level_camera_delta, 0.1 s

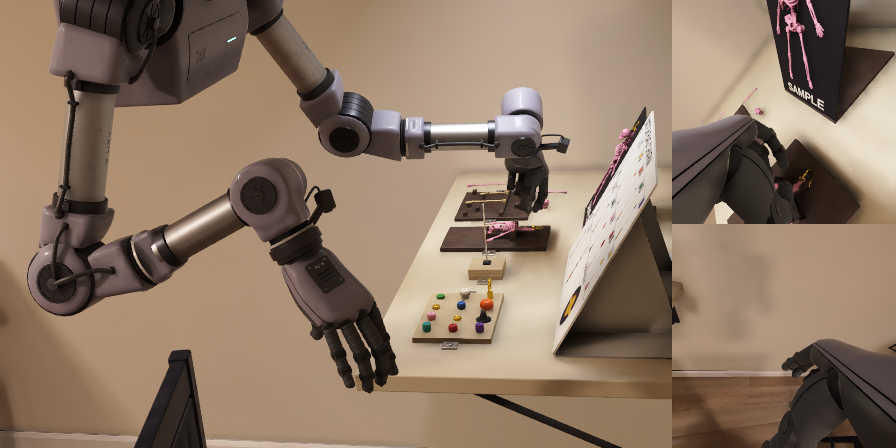R -42 562 1194, -2 97 24, 68 19 -71, 96, tips 15 -12 123, 26 105 124, 5 106 125, -16 106 122, -40 102 103. L 300 670 1955, -21 97 -13, -39 -21 -90, 5, tips 15 -32 109, 22 -61 110, 5 -44 74, -11 -40 66, -27 -37 59. Base. Camera 724, -3 32 95, 99 11 0

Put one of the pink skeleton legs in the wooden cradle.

R501500501500500500500t500500500i500500500r500500500 L501499501500500500501t500500500i500500500m500500500r500500499l500500500 B508524501
